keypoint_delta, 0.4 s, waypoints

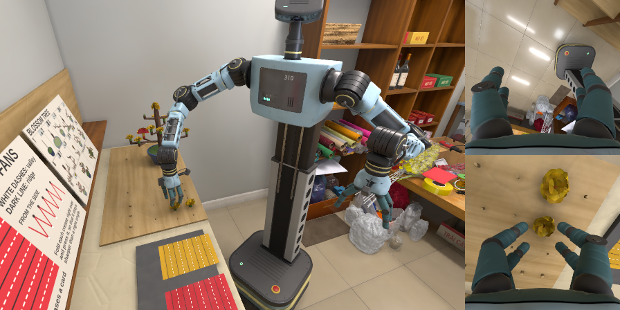R -252 677 854, 0 100 0, 58 0 -81, 43, tips 19 -29 131, 19 30 131, -19 30 131, -19 -30 131. L 390 465 546, 0 100 0, -76 0 65, 112, tips 19 66 131, 19 -66 131, -19 -66 131, -19 66 131. Base. Camera 751, 1 47 88, 100 -2 0

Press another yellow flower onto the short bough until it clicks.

R504533499510501485490501514t500510500i500491501m500491501r500508501 L500500500
